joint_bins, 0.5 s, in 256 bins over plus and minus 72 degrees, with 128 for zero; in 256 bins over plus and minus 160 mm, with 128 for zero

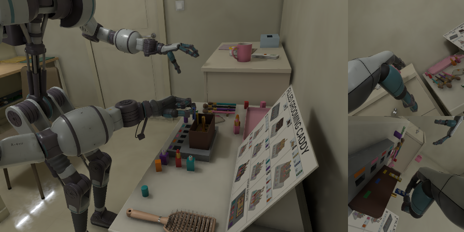R joints 38 38 -60 114 -57 -25 6, 659 -1 154, 100 -2 -2, 2 100 6, 1, tips 24 43 133, 27 72 135, 9 56 78. L joints -38 52 32 126 -23 -7 80, 491 498 207, 67 -6 -74, -74 7 -67, 119, tips 22 14 152, 30 -130 154, 6 -130 154. Torso joints 517. Base. Camera 864 -794 528, -31 84 -44, 95 31 -7

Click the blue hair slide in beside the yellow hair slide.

128 127 127 128 129 125 128 0 128 128 128 128 128 128 128 128 128 128 128 128 128 128 128 128 255 128 128 128 128 128 128 128 128 128 128 128 128 128
